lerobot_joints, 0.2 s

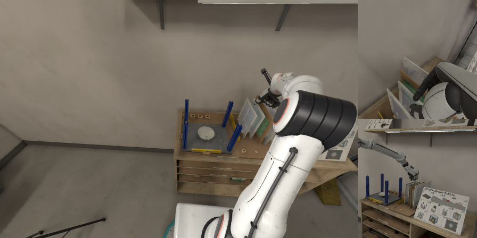R joints 26 27 83 -16 35 45, 766 -303 295, 36 26 -89, 43 -90 -9, 0, tips 21 51 176, 23 82 177, 9 62 103, -14 57 91, -30 56 82. Torso joints 551. Base. Camera 24 162 821, 72 6 -70, 8 -100 0
{"j1.pos": 25.6, "j2.pos": 27.3, "j3.pos": 83.0, "j4.pos": -15.9, "j5.pos": 35.0, "j6.pos": 44.7, "grip.pos": 0, "thumb_x.pos": 21.3, "thumb_y.pos": 51.3, "thumb_z.pos": 175.6, "index_x.pos": 22.7, "index_y.pos": 81.7, "index_z.pos": 176.9, "middle_x.pos": 8.8, "middle_y.pos": 61.7, "middle_z.pos": 103.0, "ring_x.pos": -13.7, "ring_y.pos": 57.0, "ring_z.pos": 91.4, "little_x.pos": -30.0, "little_y.pos": 55.7, "little_z.pos": 82.3, "t1.pos": 550.6, "forward.pos": 0.0, "left.pos": 0.0, "turn_left.pos": 0.0}

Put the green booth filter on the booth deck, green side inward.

{"j1.pos": 23.9, "j2.pos": 28.9, "j3.pos": 80.1, "j4.pos": -31.5, "j5.pos": 40.8, "j6.pos": 61.4, "grip.pos": 4, "thumb_x.pos": 21.1, "thumb_y.pos": 47.2, "thumb_z.pos": 176.8, "index_x.pos": 21.8, "index_y.pos": 85.9, "index_z.pos": 177.9, "middle_x.pos": 8.8, "middle_y.pos": 62.1, "middle_z.pos": 103.8, "ring_x.pos": -13.8, "ring_y.pos": 57.3, "ring_z.pos": 93.2, "little_x.pos": -30.0, "little_y.pos": 55.8, "little_z.pos": 84.2, "t1.pos": 550.6, "forward.pos": 0.0, "left.pos": 0.0, "turn_left.pos": 0.0}
